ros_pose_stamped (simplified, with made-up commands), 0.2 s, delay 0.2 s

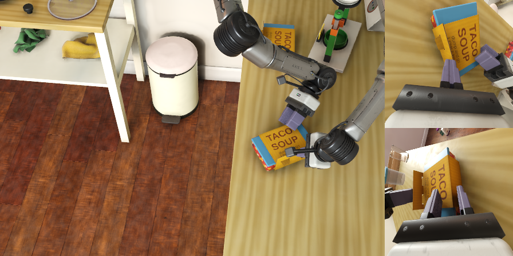R 461 57 53, 70 -48 -53, -72 -45 -53, 34. L 587 101 76, -38 -42 -82, -91 -2 42, 0. Base. Camera 1450 -71 1354, -58 -10 -81, -13 99 -3
right_pose: {position: {x: 0.4608, y: 0.0567, z: 0.0532}, orientation: {x: -0.702, y: 0.523, z: -0.484, w: 0.016}}
right_gripper: {position: 0.0345}
left_pose: {position: {x: 0.5871, y: 0.1007, z: 0.0764}, orientation: {x: 0.713, y: -0.635, z: 0.000, w: 0.297}}
left_gripper: {position: 0.0000}
base: {forward: 0.0000, left: 0.0000, turn_left: 0.000}

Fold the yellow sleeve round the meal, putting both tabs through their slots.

right_pose: {position: {x: 0.4596, y: 0.0566, z: 0.0514}, orientation: {x: -0.702, y: 0.523, z: -0.483, w: 0.017}}
right_gripper: {position: 0.0340}
left_pose: {position: {x: 0.5927, y: 0.1049, z: 0.0753}, orientation: {x: 0.713, y: -0.637, z: -0.001, w: 0.294}}
